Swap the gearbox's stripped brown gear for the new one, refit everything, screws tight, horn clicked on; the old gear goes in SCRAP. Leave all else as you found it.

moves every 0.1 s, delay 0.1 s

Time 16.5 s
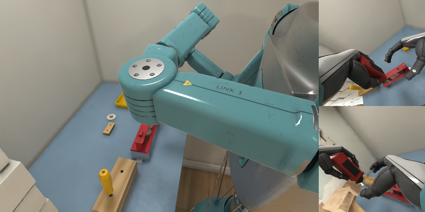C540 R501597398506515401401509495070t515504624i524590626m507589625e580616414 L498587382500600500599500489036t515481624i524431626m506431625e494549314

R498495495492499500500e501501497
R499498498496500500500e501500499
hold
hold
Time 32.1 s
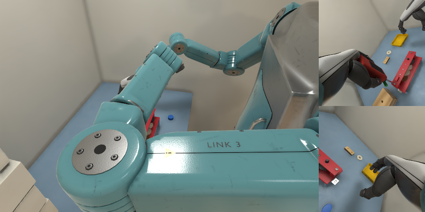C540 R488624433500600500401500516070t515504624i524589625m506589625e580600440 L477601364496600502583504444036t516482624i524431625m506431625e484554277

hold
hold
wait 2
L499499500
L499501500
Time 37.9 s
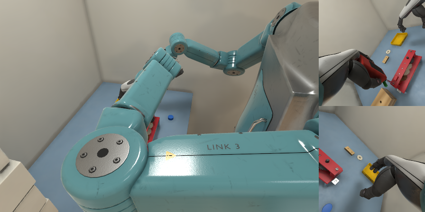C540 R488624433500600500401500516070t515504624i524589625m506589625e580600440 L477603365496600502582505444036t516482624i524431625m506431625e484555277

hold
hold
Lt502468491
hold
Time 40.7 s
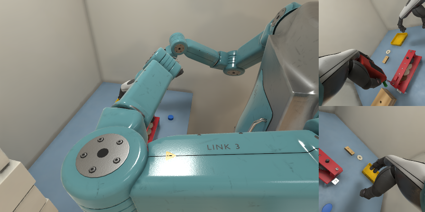C540 R488624433500600500401500516070t515504624i524589625m506589625e580600440 L477603365496600502582505444036t515482624i524431625m506431625e484555277

hold
hold
hold
hold
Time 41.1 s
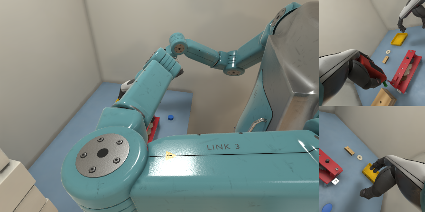C540 R488624433500600500401500516070t515504624i524589625m506589625e580600440 L477603365496600502582505444036t515482624i524431625m506431625e484555277

hold
hold
hold
hold
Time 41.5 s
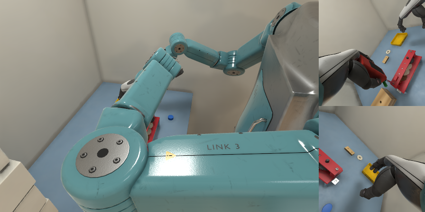C540 R488624433500600500401500516070t515504624i524589625m506589625e580600440 L477603365496600502582505444036t515482624i524431625m506431625e484555277

hold
hold
hold
hold
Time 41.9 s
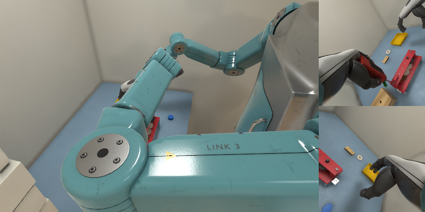C540 R488624433500600500401500516070t515504624i524589625m506589625e580600440 L477603365496600502582505444036t515482624i524431625m506431625e484555277

hold
hold
hold
hold
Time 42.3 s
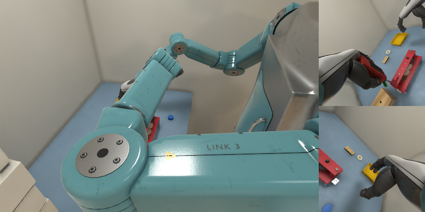C540 R488624433500600500401500516070t515504624i524589625m506589625e580600440 L477603365496600502582505444036t515482624i524431625m506431625e484555277

hold
hold
hold
hold
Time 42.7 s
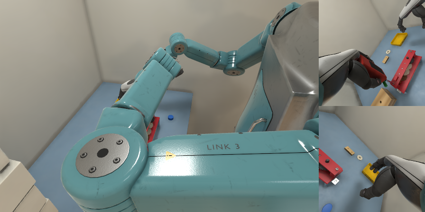C540 R488624433500600500401500516070t515504624i524589625m506589625e580600440 L477603365496600502582505444036t515482624i524431625m506431625e484555277

L500496499
L499486498
L497478496500499500500
L495477490500497500500
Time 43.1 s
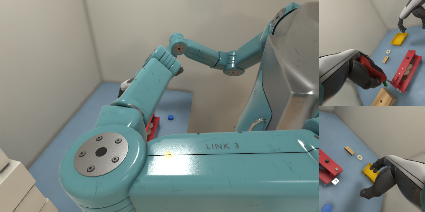C540 R488624433500600500401500516070t515504624i524589625m506589625e580600440 L476599364496600502583504444036t515482624i524431625m506431625e484553277

L488485478500491501500
L481495466500486501500
L477500460499484500500t501468491e501497470
L477501459499484500500e503498472
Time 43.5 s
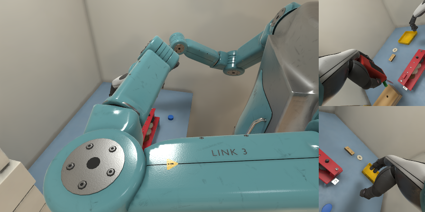C540 R488624433500600500401500516070t515504624i524589625m506589625e580600440 L470595353495600501590505457036t515482624i524431625m506431625e484551267

L481503464500486500500e504500475
L484508471500488500500e504503481
L490519482499492500500e503509489
L495528492e502513495
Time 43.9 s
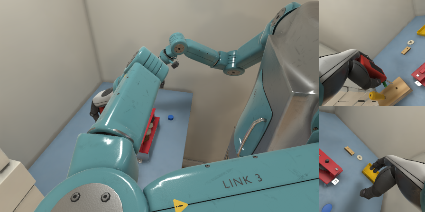C540 R488624433500600500401500516070t515504624i524589625m506589625e580600440 L463598339495600500597505475036t514482624i524431625m506431625e486553259

L499529498e502514498
L500523500e502512499
L500512500e501506500
Le500501500
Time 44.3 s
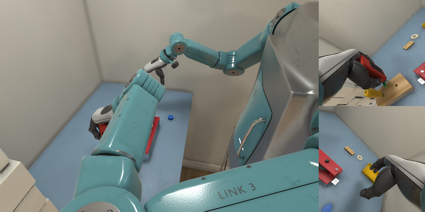C540 R488624433500600500401500516070t515504624i524589625m506589625e580600440 L462609338495600499597504476036t514482624i524431625m506431625e486558259

hold
hold
hold
L503501499501500500500t503469491
L504505498502500500500
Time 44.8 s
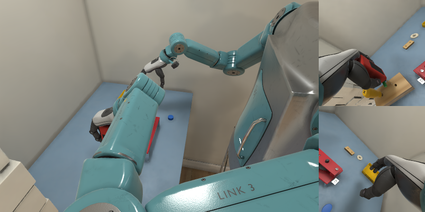C540 R488624433500600500401500516070t515504624i524589625m506589625e580600440 L462609338495600499597505476036t514482624i524431625m506431625e486558258

L504509498
L502512499
L501515501
L500519501
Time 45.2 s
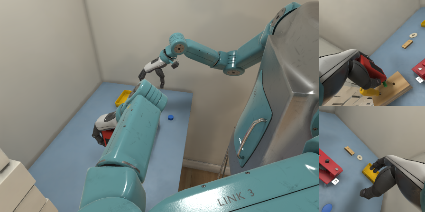C540 R488624433500600500401500516070t515504624i524589625m506589625e580600440 L463614337495600501597505476036t514482624i524431625m506431625e487561258

L500523500
L500526499
L500525499e503510501
L500521500e502508501
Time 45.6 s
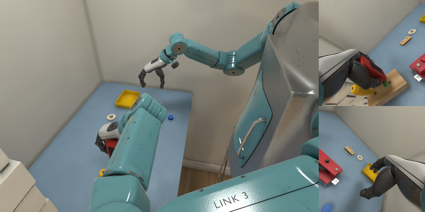C540 R488624433500600500401500516070t515504624i524589625m506589625e580600440 L463624337495600501597505476036t515482624i524431625m506431625e489566258

L500512500e501505501
Le500502500
L500500500
hold
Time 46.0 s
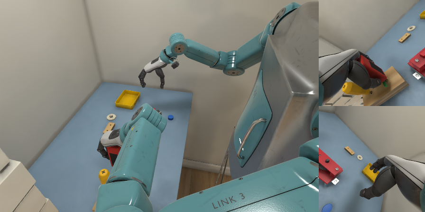C540 R488624433500600500401500516070t515504624i524589625m506589625e580600440 L464628337495600501597505476036t515482624i523431625m506431625e489568258

L500501500t502476494i498515495m500513495
Lt501492499i500505499m500505499
Lt500501500i500499500m500499500
Lt500501500i500499500m500499500
Lt500501500i500498500m500498500
Lt500502500i500498500m500498500
Lt500505500i500493500m500493500
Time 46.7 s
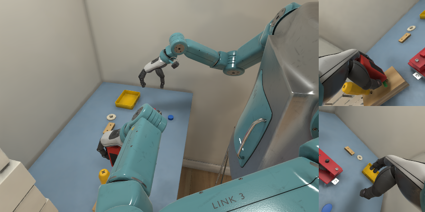C540 R488624433500600500401500516070t515504624i524589625m506589625e580600440 L464629337495600501597505476042t515485624i524428625m506428626e489568258

Lt500510500i500488500m500488500
Lt500510500
Li500494500
hold
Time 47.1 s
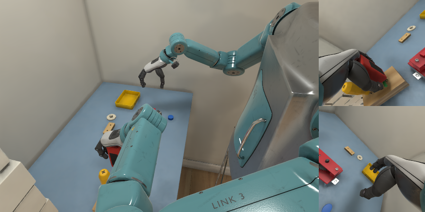C540 R488624433500600500401500516070t515504624i524589625m506589625e579600440 L464629337495600501597505476064t515495624i524417625m506417626e489568258

Lt500498501m500499500
hold
Lt500497500
Lt500497500
hold
L500498500
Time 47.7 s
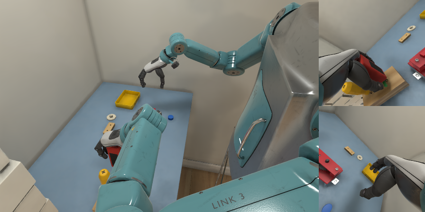C540 R488624433500600500401500516070t515504624i524589625m506589625e579600440 L464629337495600501597505476062t515492625i524416626m506416626e489568258

L500491500
L500481500
L500469500
L500461500t500499500e495479497
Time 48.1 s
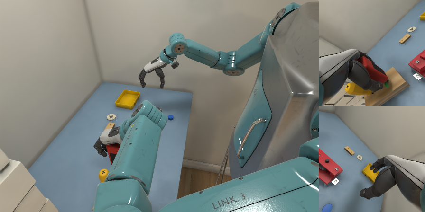C540 R488624433500600500401500516070t515504624i524589625m506589625e579600440 L464623337495600501597505476061t515492625i524416626m506416626e488565258

L499458500e495476498
L499459500e496478498
L500468500e497483499
L500478500
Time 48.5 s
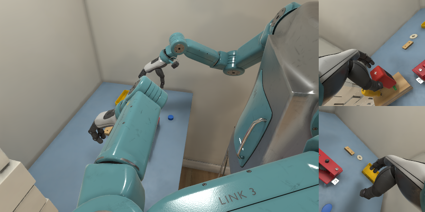C540 R488624433500600500401500516070t515504624i524589625m506589625e580600440 L463606337495600501597505476060t515491625i524416626m506416626e486556257

L500488501
hold
R500500500 L500500500
hold
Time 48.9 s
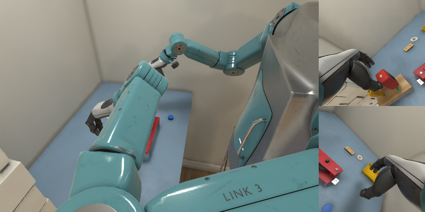C540 R488624433500600500401500516070t515504624i524589625m506589625e580600440 L464602337495600501597505476060t515491625i524416626m506416626e486554257

L501500502t500498500i500502500m500503500
L506500511t500492500i500508500m500509500
L512501523t500489500i500512500m500512500
L517505535t500489500i500512500m500512500
L521511543t500491500i500506500m500506500e497507545
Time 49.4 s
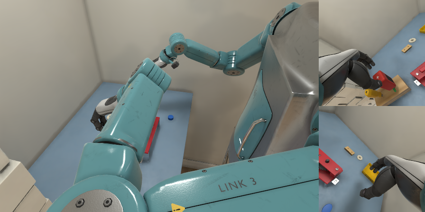C540 R488624433500600500401500516070t515504624i524589625m506589625e580600440 L467602344495600501597505476042t515482625i524426626m506426626e485556267

L520523542500500499500t500497500i500504500m500503500e501512545
L517533537500499498500t500501500e505519541
L515539532500499497500t500496499i500504499m500503499e508523535
L513540529500499497500t500498500i500501500m500501500e510522532
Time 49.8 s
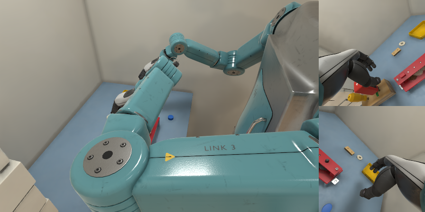C540 R488624433500600500401500516070t515504624i524589625m506589625e580600440 L475613361497600500597503477032t515478625i524431626m506431626e486563285

L511534523500499498500t500498500i500499500
L508524516
L504512508
L501504503500500500500
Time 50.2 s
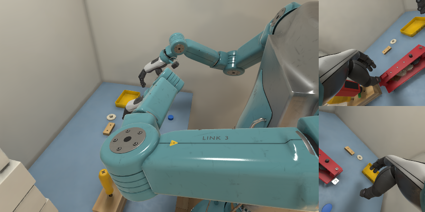C540 R488624433500600500401500516070t515504624i524589625m506589625e580600440 L479626370500600500598500478029t515475625i524431625m506432626e489569293

hold
hold
hold
L500508499
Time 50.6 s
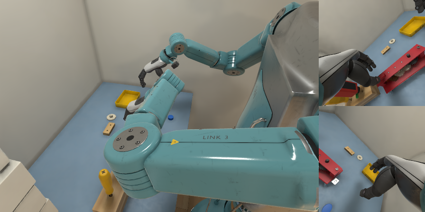C540 R488624433500600500401500516070t515504624i524589625m506589625e580600440 L479626370500600500598500478029t515475625i524431625m506432626e489569293

L499515499
L499520499
L500520500
L501518500
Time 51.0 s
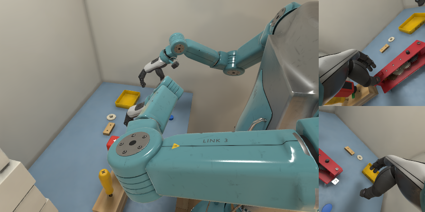C540 R488624433500600500401500516070t515504624i524589625m506589625e580600440 L479634370500600499598500478029t515475625i524431625m506432626e491573293

L500515500
L500509500
hold
hold
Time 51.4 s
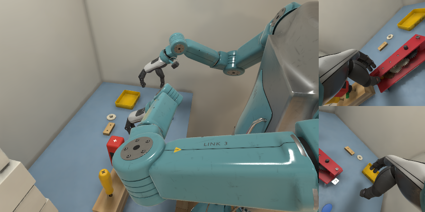C540 R488624433500600500401500516070t515504624i524589625m506589625e580600440 L479638370500600500598500478029t515475625i524431625m506432626e492575293

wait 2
Lt500495500i500505500m500506500
hold
Lt500495500i500505500m500506500
Lt500495500i500505500m500501499
Lt500495500i500505500
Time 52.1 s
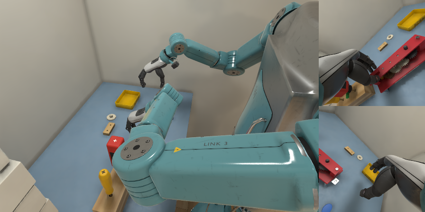C540 R488624433500600500401500516070t515504624i524589625m506589625e580600440 L479637370500600500598500478019t515470625i524436625m506437626e492575293

Lt500495500i500505500
Lt500495500i500506500
Lt500495500i500506500
Lt500496499i499502499m500501500
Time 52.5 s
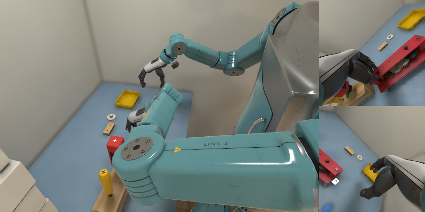C540 R488624433500600500401500516070t515504624i524589625m506589625e580600440 L479637370500600500598500478012t515466625i524442626m506437625e492575293

Lt501490497i499504498m500504499
Lt501485494i498506497m500506498
Li498508497
Lt501486495i498510496m500505498
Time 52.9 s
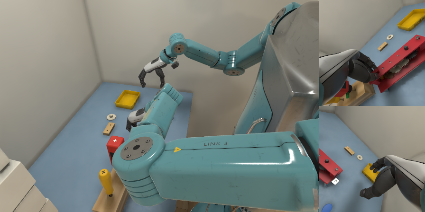C540 R488624433500600500401500516070t515504624i524589625m506589625e580600440 L479637370500600500598500478008t515463624i524441626m506440624e492575293

hold
hold
hold
hold
